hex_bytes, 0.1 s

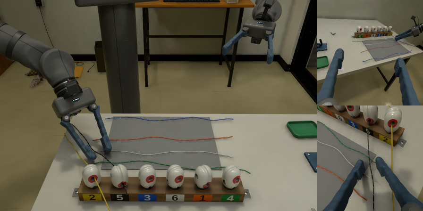R -154 495 506, 46 71 -54, -76 0 -65, 28. L 276 359 795, -46 27 -84, -88 0 48, 124. Camera 520, 0 57 82, 100 0 0

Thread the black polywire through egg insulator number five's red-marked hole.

8018038037F98007F2C62800800800800800800000
